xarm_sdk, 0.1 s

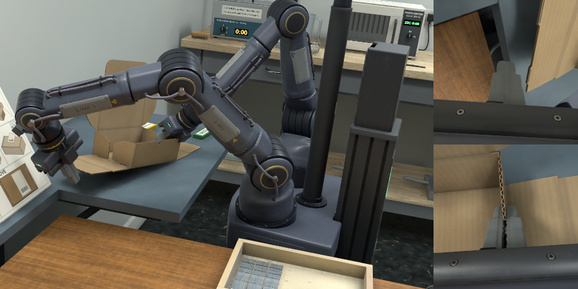R 445 27 30, 70 1 -71, -18 -97 -19, 2. L 470 411 57, -10 -50 -86, -16 -84 51, 0. Base. Camera -247 1470 617, 31 -89 -34, -93 -36 9
right.set_servo_cartesian([445.3, 27.5, 30.5, -165.4, -42.4, -20.4])
right.set_gripper_position(18)
left.set_servo_cartesian([469.7, 411.4, 57.2, 149.0, 0.2, -11.0])
left.set_gripper_position(0)
base.move(0.0, 0.0, 0.0)

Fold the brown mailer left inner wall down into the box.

right.set_servo_cartesian([445.3, 29.1, 26.9, -169.4, -43.0, -17.7])
right.set_gripper_position(2)
left.set_servo_cartesian([465.3, 387.2, 58.2, 148.3, 0.0, -11.0])
left.set_gripper_position(100)
base.move(0.2, 0.0, 0.0)
